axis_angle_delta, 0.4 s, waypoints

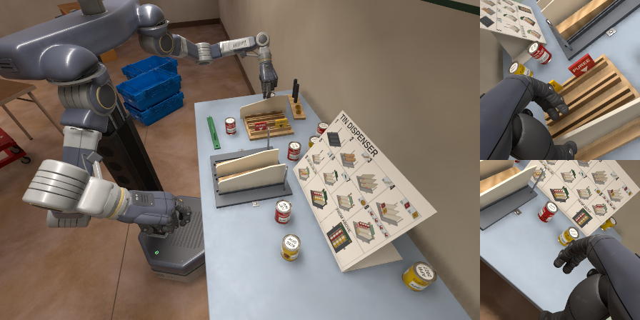R 336 -439 245, -1 0 -100, 86 51 -1, 59, tips 15 10 124, 24 83 125, 7 83 125, -10 40 66, -21 39 59. L 490 379 143, 0 0 -100, -34 94 0, 35, tips 15 -22 124, 24 -72 125, 6 -72 126, -10 -40 66, -21 -39 60. Base. Camera 579 -688 720, -16 70 -69, 98 17 -5

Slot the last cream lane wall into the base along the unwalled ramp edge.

right position: 0.0 0.0 0.0; gripper: 5.9; thumb: 0.0 0.0 0.0; index: 0.0 0.1 0.0; middle: 0.0 0.1 0.0; ring: 0.0 0.0 0.0; little: 0.1 -0.1 -0.1
left position: 0.1 0.0 -1.7; gripper: 2.7; thumb: 0.0 -0.4 0.0; index: 0.0 0.5 0.0; middle: 0.0 0.5 0.0; ring: 0.0 0.0 0.0; little: 0.1 0.0 0.0
base: 0.0 0.0 0.0
